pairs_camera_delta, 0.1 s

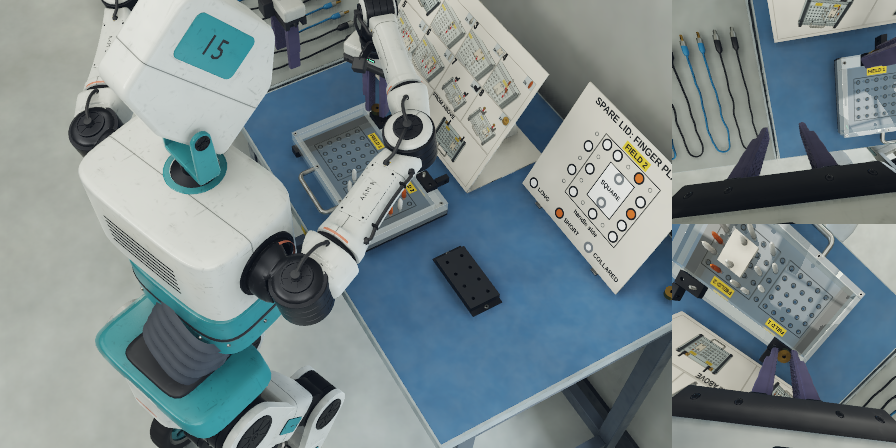R 86 -243 1783, 4 58 82, -83 -43 34, 22. L -103 -364 1822, 4 58 82, 46 71 -53, 56. Base. Camera 1402, -4 -58 -82

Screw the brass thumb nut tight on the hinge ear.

R: position x=+0 y=+1 z=-1 rotation rx=+1.0 ry=+15.8 rz=+22.4 grip=-22 | L: position x=+0 y=+0 z=+0 | base forward=+0 left=+0 turn_left=+0.0
